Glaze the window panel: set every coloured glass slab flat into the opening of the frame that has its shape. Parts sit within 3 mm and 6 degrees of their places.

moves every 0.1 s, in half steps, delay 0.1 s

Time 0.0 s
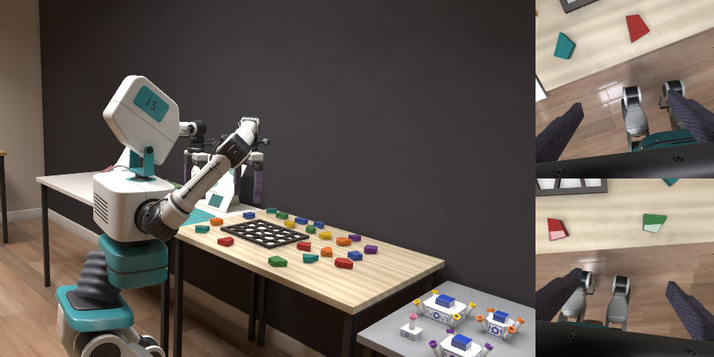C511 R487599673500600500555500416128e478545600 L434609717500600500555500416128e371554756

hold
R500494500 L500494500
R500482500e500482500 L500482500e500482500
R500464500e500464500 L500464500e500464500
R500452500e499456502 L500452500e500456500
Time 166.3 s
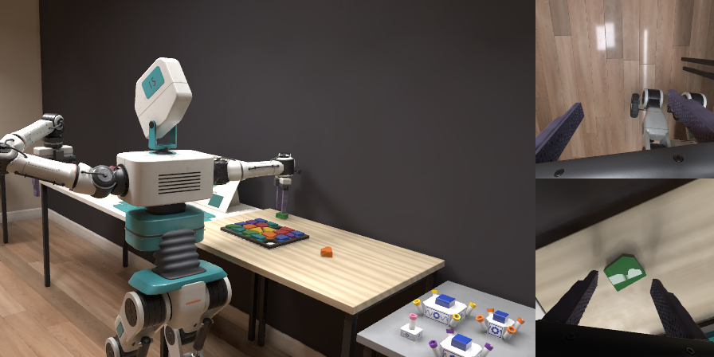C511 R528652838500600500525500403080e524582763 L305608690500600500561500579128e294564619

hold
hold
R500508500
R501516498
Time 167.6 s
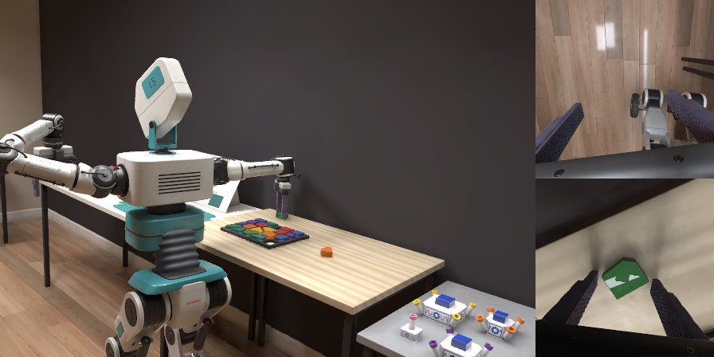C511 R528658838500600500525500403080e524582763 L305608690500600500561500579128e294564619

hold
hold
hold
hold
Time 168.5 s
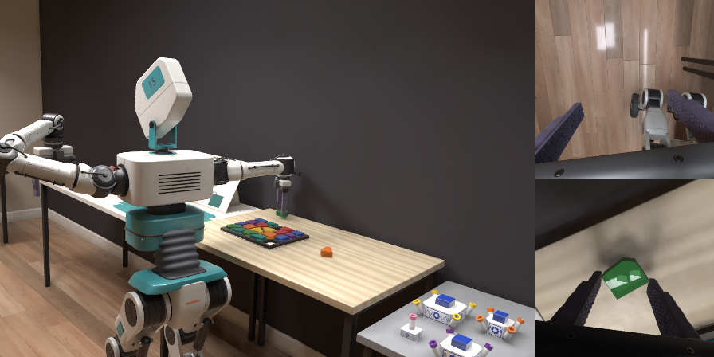C511 R527651838500600500526500403069e525582762 L305608690500600500561500579128e294564619

R473418481500482500500
R447430466500466500500e514498471
R425452450500450500500e517500464
R410474440499440502500e517500464
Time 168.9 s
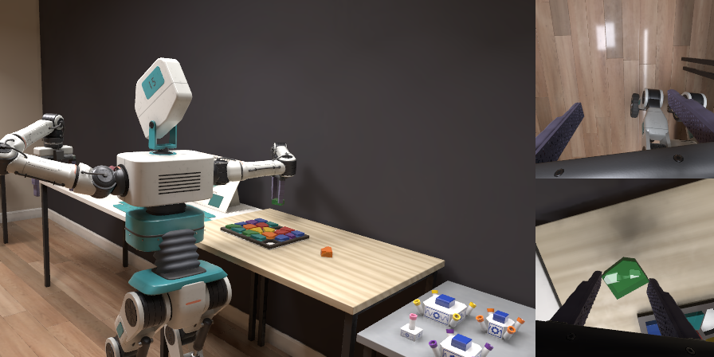C511 R519638832501600501543501410069e526581759 L305608690500600500561500579128e294564619

R402490434497436501500e514498465
R398500433497434501500e510502476
R398502433497434501500
R397502435497434503500
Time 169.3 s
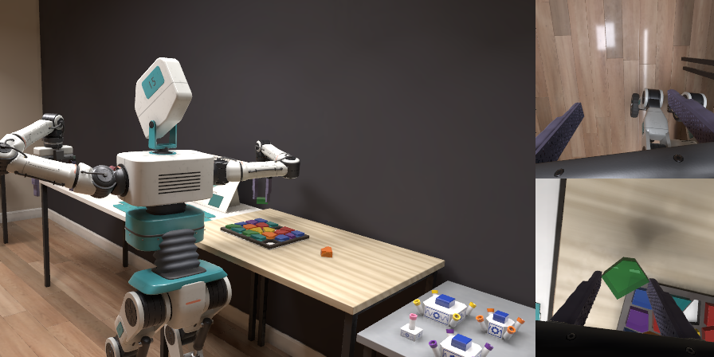C511 R496635816501600501584500445069e530581750 L305608690500600500561500579128e294564619

R398502433497434501500
R396500432497432501500
R396500432497432501500e492508525
R398502433497434503500e485510537
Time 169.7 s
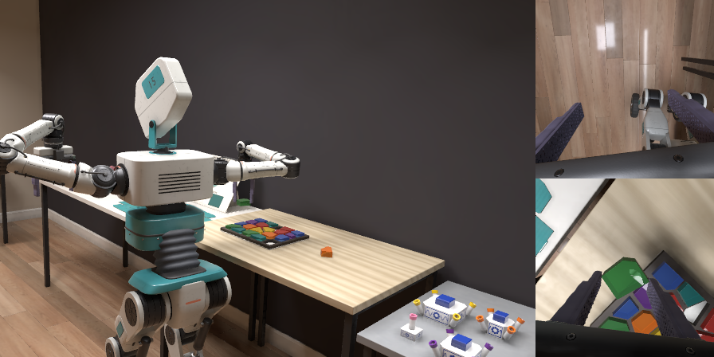C511 R477635803501600501599499486069e530581751 L305608690500600500561500579128e294564619

R404502439498438504500e483512543
R415502444497444501500
R436504457497458501500
R460504475497476501500
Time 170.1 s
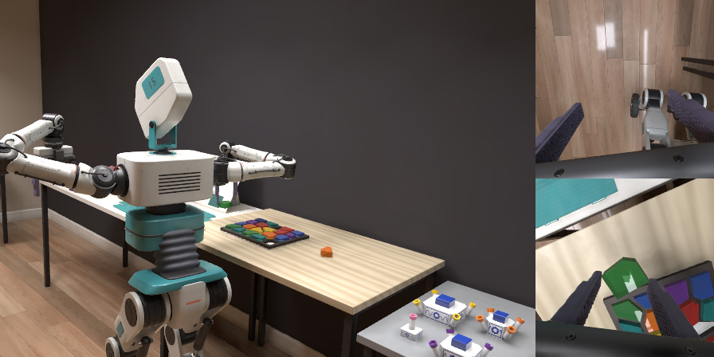C511 R458636791501600501596499529069e526583760 L305608690500600500561500579128e294564619

R483504489499490502500
hold
R498500499
hold
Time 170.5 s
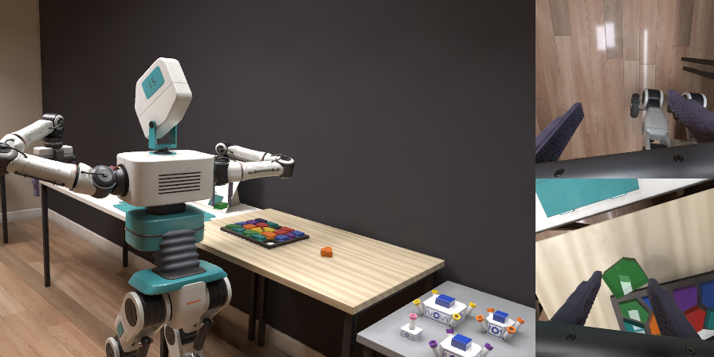C511 R455637788500600500593500536069e524583763 L305608690500600500561500579128e294564619

hold
B496500497
B487500490
B474500481
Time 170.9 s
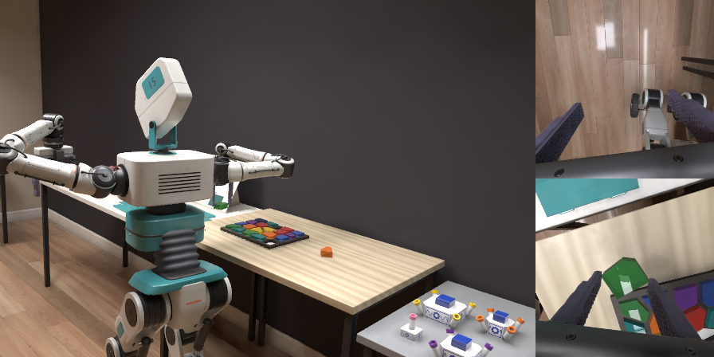C511 R456637788500600500593500536069e524583763 L306608690500600500561500579128e294564619

B461501472
R503498497 L503498499 B450502464
R503498497 B442502458
B439502455
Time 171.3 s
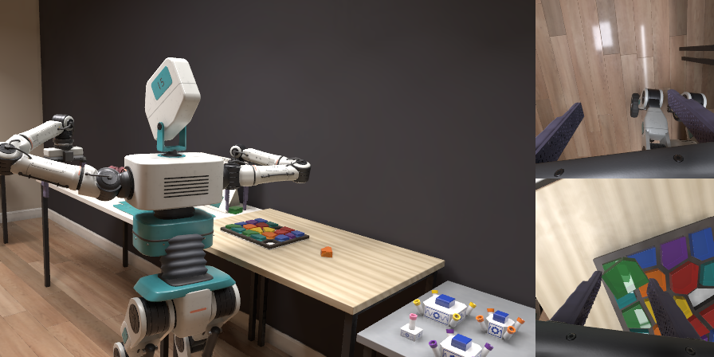C511 R480637765500600500597500525069e546583732 L320608685500600500570500572128e301564616

B439503455
B442503457
B449502462
B459501468
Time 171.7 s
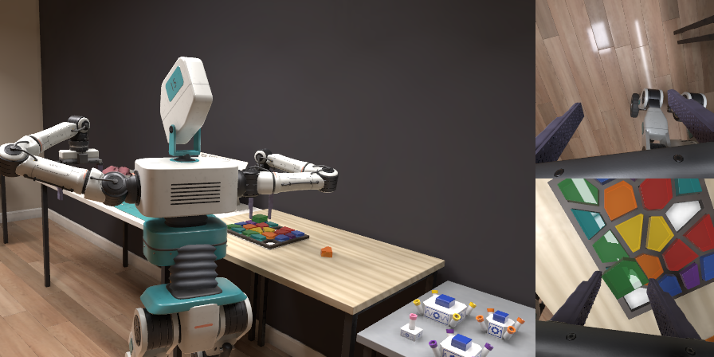C511 R504636738500600501599500513069e563583702 L335608677500600500578500563128e307564611

B470501477
B483501487
R497500503 L498502499
L497502501
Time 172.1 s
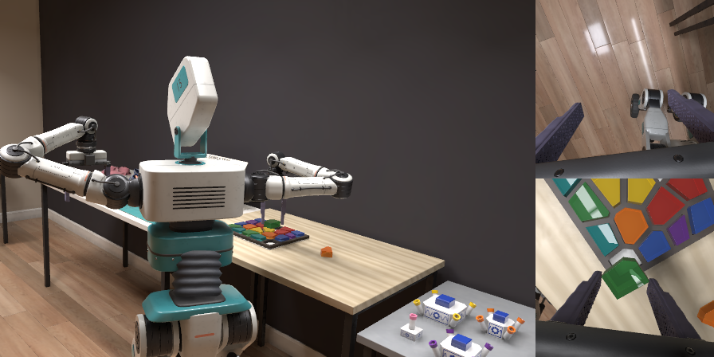C511 R514636724500600501600500508069e573583679 L342607672500600500581500558128e311564608

hold
hold
R501498498
hold
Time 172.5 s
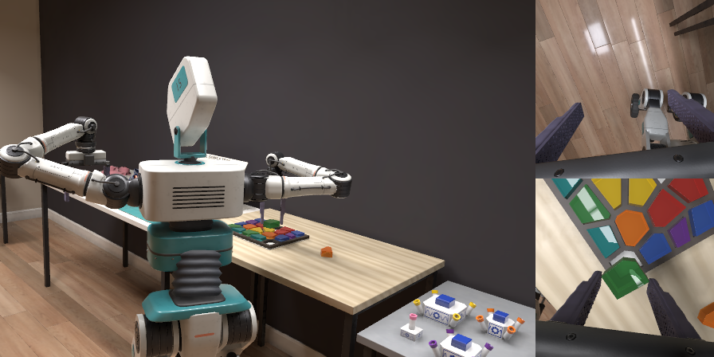C511 R513637724500600500600500508069e572583681 L342608673500600500581500559128e311564608

hold
R500502500
R500510500
R502522501
R503534499
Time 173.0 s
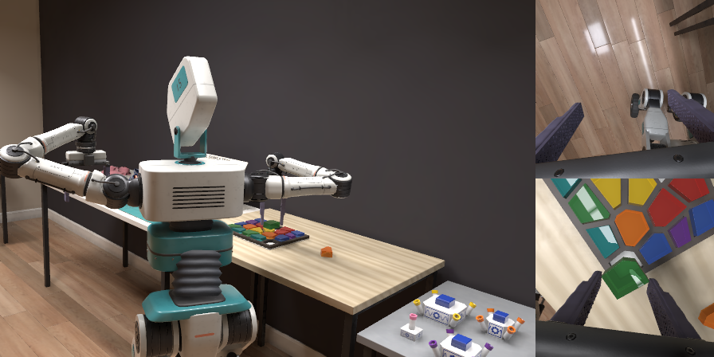C511 R513639724500600500600500508069e573583680 L342608673500600500581500558128e311564608

R503538499
R501538498
R500526500
R502516501
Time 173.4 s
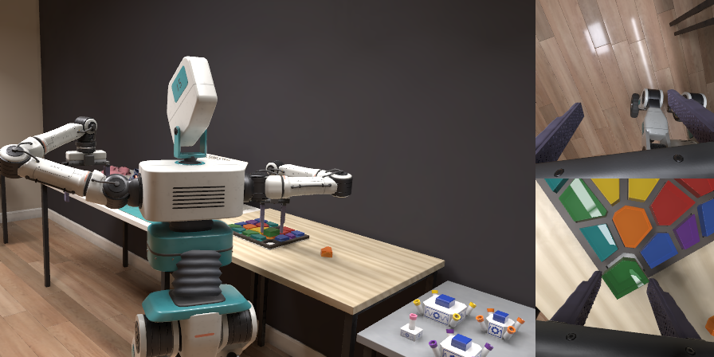C511 R514646724500600500600500508069e573582678 L342608673500600500581500558128e311564608

R502520501
R500530500
R500522500
hold
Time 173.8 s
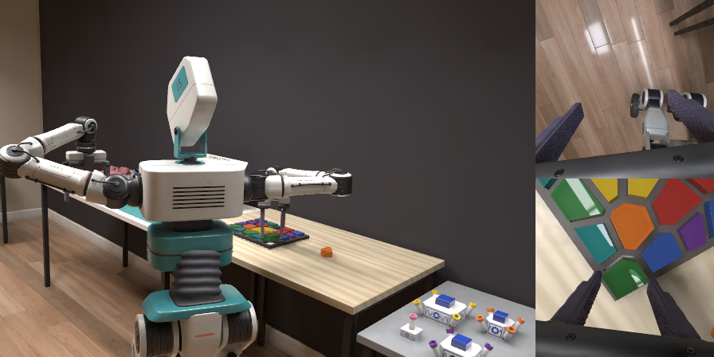C511 R514652724500600500600500508069e573582678 L342608673500600500581500558128e311564608

hold
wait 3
R497498501
hold
R499500502
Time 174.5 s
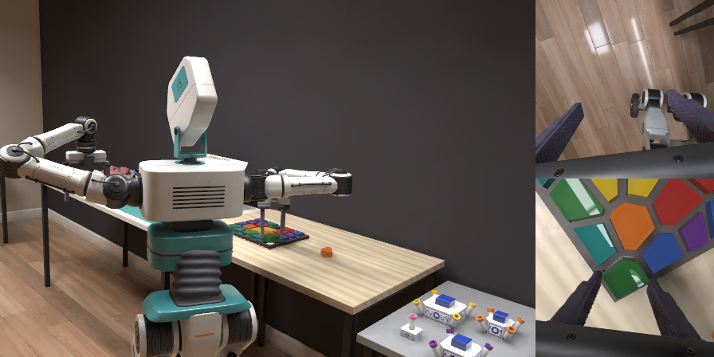C511 R514652724500600500600500508069e573582678 L342608673500600500581500558128e311564608

hold
hold
hold
R501502498
R501504498
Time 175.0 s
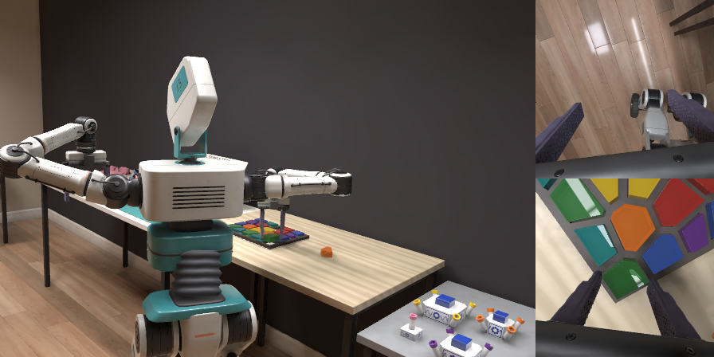C511 R514652725500600500600500508069e573582679 L342608673500600500581500558128e311564608

R501506498
R500508500
R500510500
R500508500
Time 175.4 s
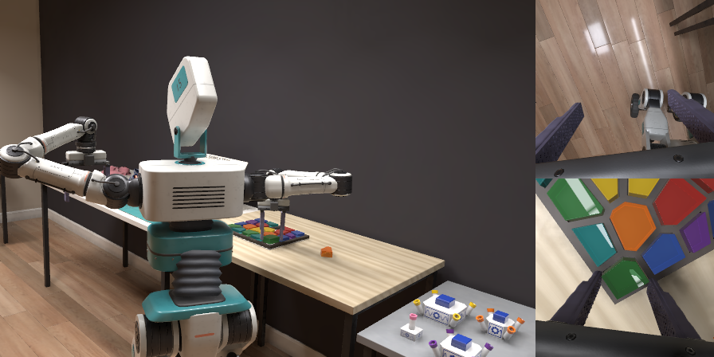C511 R514654724500600500600500508069e573581678 L342608673500600500581500558128e311564608

R500508500
R500508500
R500508500
R500508500
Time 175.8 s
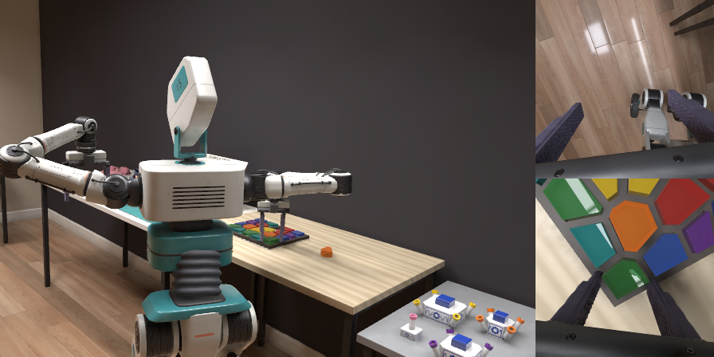C511 R514656724500600500600500508069e573581678 L342608673500600500581500558128e311564608

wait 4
R500502500500500500510
R500502500500500500505
hold
hold
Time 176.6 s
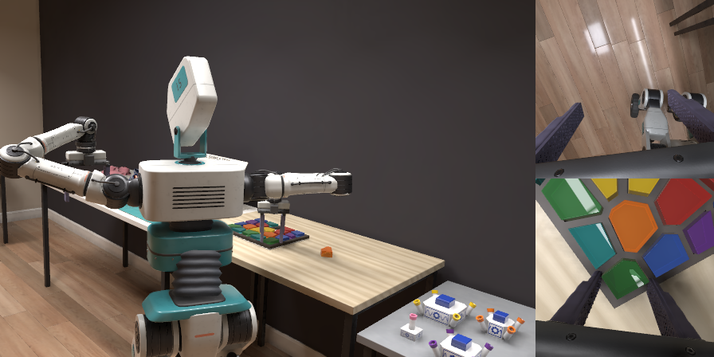C511 R514657724500600501600500508069e573581678 L342608673500600500581500558128e311564608

hold
hold
R500488500
R500468500
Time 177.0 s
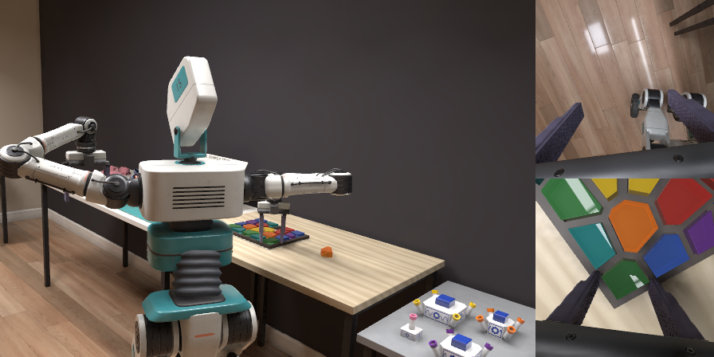C511 R514657724500600500600500508074e573581678 L342608673500600500581500558128e311564608

R503460499500504500500
R510466496500510500500
R530476490500528500500e506504464
R558484485500552500500e508498432
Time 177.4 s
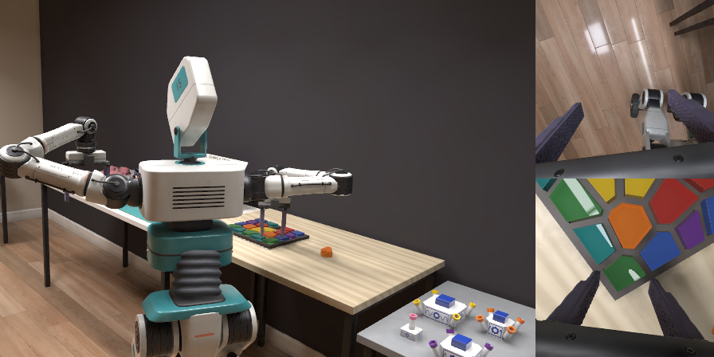C511 R515650724500600501600500504074e573581676 L342608673500600500581500558128e311564608

R583490477500574500500
R599494473500590500500
R607496470498600499500e493486396
R610498469498602499500e486488406
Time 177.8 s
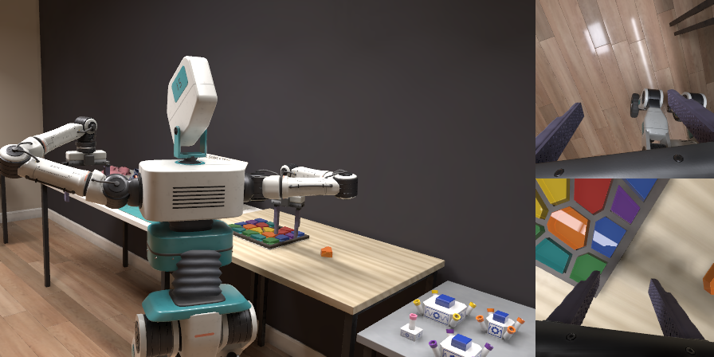C511 R531647720500600501589500454074e574579657 L342608673500600500581500558128e311564608

R611500472500600500500e482492422
R612502470500600500500e481492430
R604506471501594498500e482492448
R590512474499582497500e488494467
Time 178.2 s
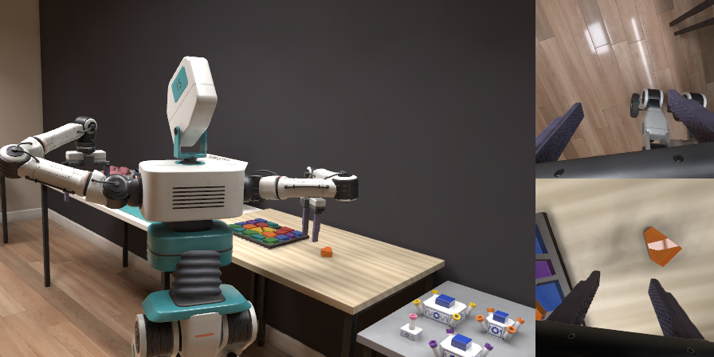C511 R556647713499600500531501405074e571577639 L342608673500600500581500558128e311564608

R568518482499562497500e493500480
R539524490501536498500e497504492
R517520496500514500500e499500497
R504510500500504500500
